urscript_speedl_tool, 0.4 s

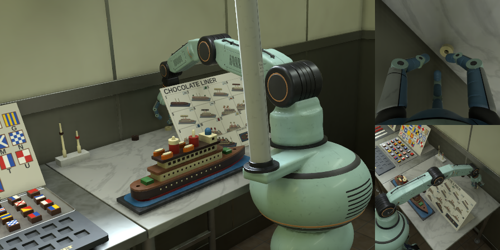R -127 557 1898, -16 93 33, -59 18 -79, 39, tips 0 -27 147, 24 14 146, -24 14 147. Base. Camera 1430, -2 30 95, 100 6 0

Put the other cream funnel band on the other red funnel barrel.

speedl(in_tool([0.000, 0.000, 0.000, 0.00, 0.00, 0.00]), a=5)
rq_move(238)
set_thumb([0.000, 0.013, 0.000])
set_index([-0.006, -0.006, 0.001])
set_middle([0.006, -0.002, 0.001])
set_base([0.000, 0.000, 0.000])
